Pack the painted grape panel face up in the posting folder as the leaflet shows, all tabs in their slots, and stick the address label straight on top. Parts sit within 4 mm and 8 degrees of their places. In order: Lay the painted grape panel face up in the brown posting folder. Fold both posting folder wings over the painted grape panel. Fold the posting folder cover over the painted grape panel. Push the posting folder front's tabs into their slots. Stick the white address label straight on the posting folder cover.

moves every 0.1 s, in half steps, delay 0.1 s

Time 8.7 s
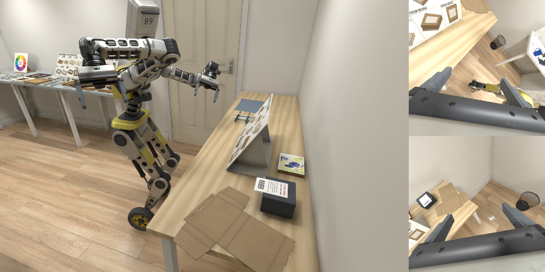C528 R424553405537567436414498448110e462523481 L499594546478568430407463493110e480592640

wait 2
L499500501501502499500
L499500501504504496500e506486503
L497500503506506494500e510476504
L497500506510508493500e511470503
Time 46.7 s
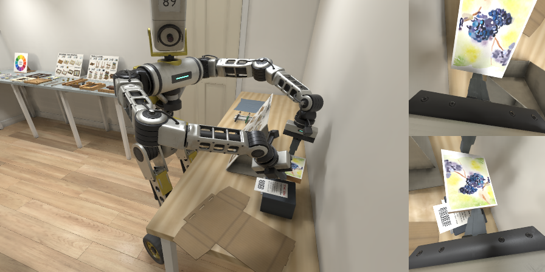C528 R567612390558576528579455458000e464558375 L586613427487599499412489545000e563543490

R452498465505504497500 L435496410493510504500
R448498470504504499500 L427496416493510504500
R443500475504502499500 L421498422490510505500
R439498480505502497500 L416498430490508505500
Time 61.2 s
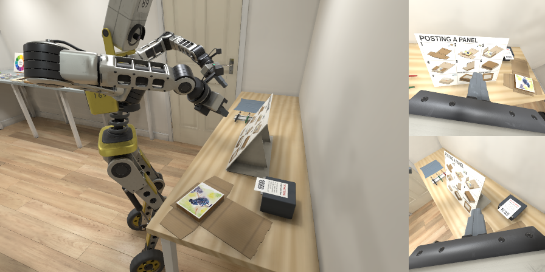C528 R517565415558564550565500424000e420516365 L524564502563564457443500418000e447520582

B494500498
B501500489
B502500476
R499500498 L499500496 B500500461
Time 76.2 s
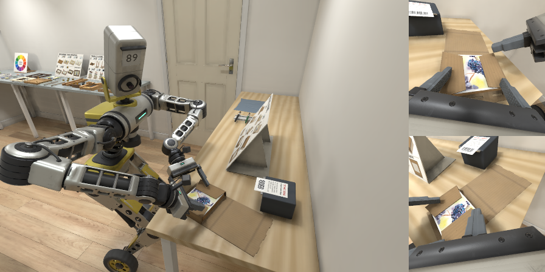C528 R500634377569564532542500409000e397569349 L492639401552550431420500440110e491595503

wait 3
R503502500
hold
R500502500
R500502500
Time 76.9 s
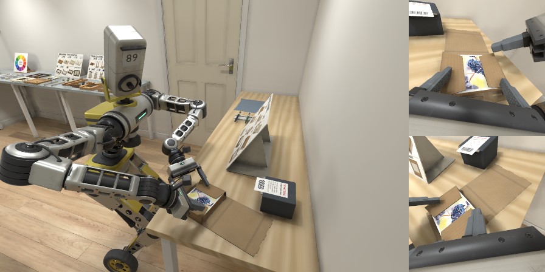C528 R500634378569565532542500409000e397569349 L492639401552550431420500440110e491595503

hold
hold
Re496518496
Re486532491
Re487532493
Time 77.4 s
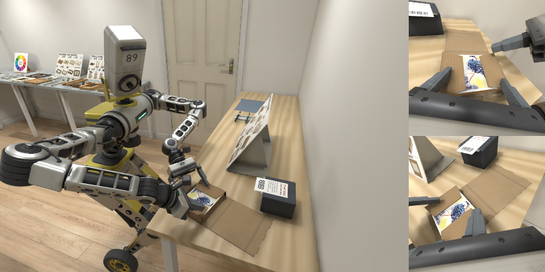C528 R500634378569564532542500409000e397570348 L492639401552550431420500440110e491595503

Re489528494
Re493530496
R501500499e490528496
R510502496e500544494
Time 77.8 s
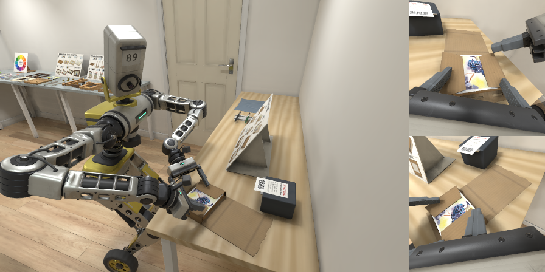C528 R500634378569564532542500409000e394577347 L492639401552550431420500440110e491595503

R538502487
R565504478500504503500e544640496
R581506468500506503500e569646510
R594502469499506501500 L501514501503500503500
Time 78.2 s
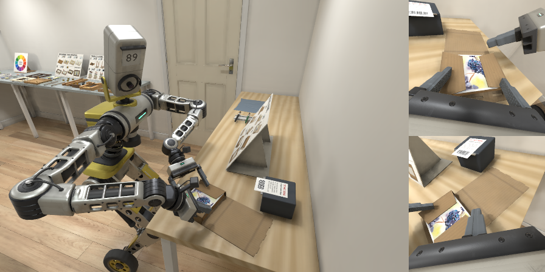C528 R507635375569565532541500409000e398597346 L492639401552550431420500440110e491594503

R596504469497506503500
R599504469497506503500
R599504467
R599504467497504503500
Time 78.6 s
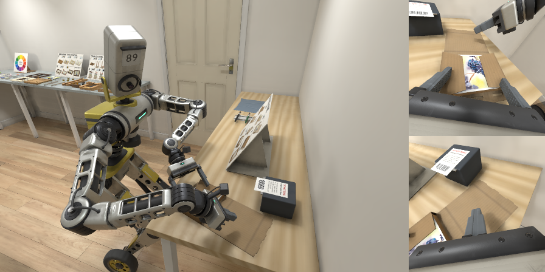C528 R528635368569567528538500407000e420616352 L492639401552550431420500440110e491595503

R591508467497506503500
R578516468
R561530468
R548540469
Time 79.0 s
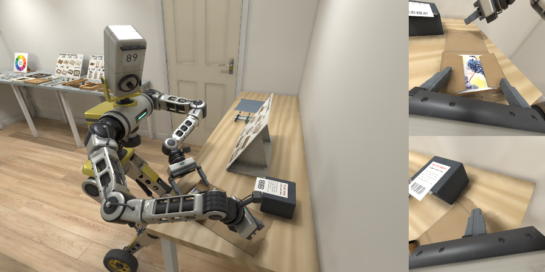C528 R548637362568568526536501407000e442616361 L492639401552550431420500440110e491595503

R531532475499504499500
R514516486
hold
hold
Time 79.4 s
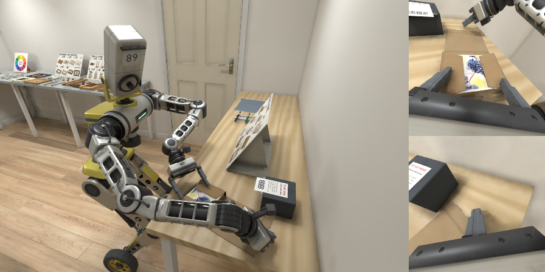C528 R555643357569568525534500406000e450615366 L492639401552550431420500440110e491595503

R499502496500500500500
hold
R501504499
R501512499
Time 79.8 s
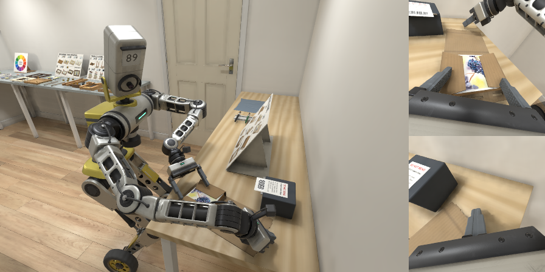C528 R555643357569568525534500406000e449615366 L492639401552550431420500440110e491595503

R500520500
R500520500
R499514501
R494510506
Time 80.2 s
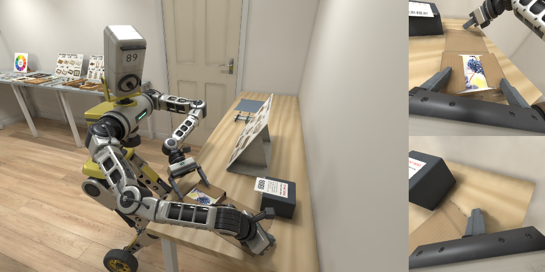C528 R555646357569568525534500406000e449616367 L492639401552550431420500440110e491595503

R489510508
R486510511
R484510510
hold
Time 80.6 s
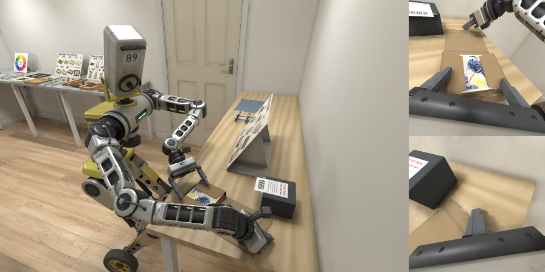C528 R553646358570567524534499406000e446618365 L492639401552550431420500440110e491595503

hold
R496508504
R496504504
R496496504
R494486503
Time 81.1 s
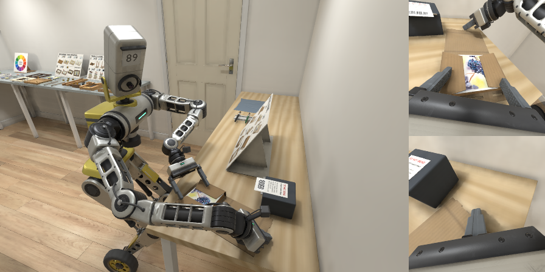C528 R553646359570568524534499406000e445618364 L492639401552550431420500440110e491595503

R494478503
R493468504500496503500
R489456508501492501500
R483442514501490501500
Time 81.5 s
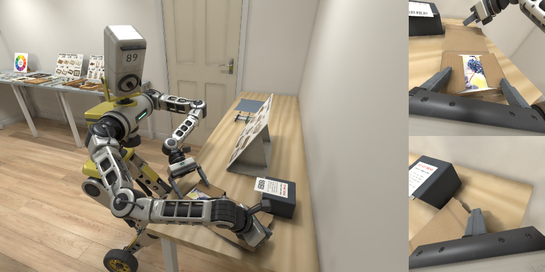C528 R552640359569568525535499406000e445616364 L492639401552550431420500440110e491594503

R476436518501490501500
R467432524501488501500
R459436532503488503500
R450442538503488503500
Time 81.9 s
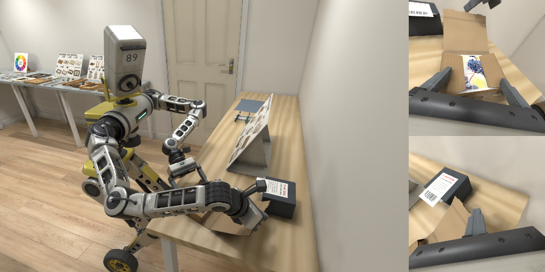C528 R547624363568567530541499409000e443611360 L492639401552550431420500440110e491594503

R445452541501486501500
R439464546500486503500
R433476549501488504500
R429490551503490506500
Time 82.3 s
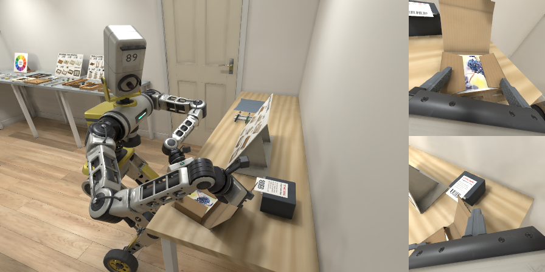C528 R535612371567566535548498412000e436609355 L492639401552550431420500440110e491594503

R430498549501492504500e451504481
R430500549500496503500
R430506549
R433514546
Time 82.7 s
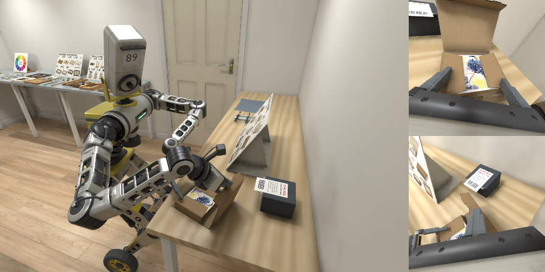C528 R520611382564567538551499414000e424609351 L492639401552550431420500440110e491594503

R443518539
R490502507
R541484471
R570486448
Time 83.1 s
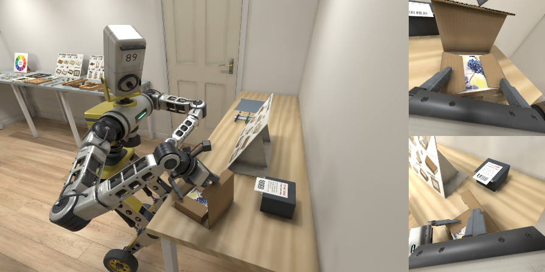C528 R513611387564567538551500414000e415607348 L492639401552550431420500440110e491595503

R575494437
R571496427500498500500
R560496418500496500500
R529498415499494499500
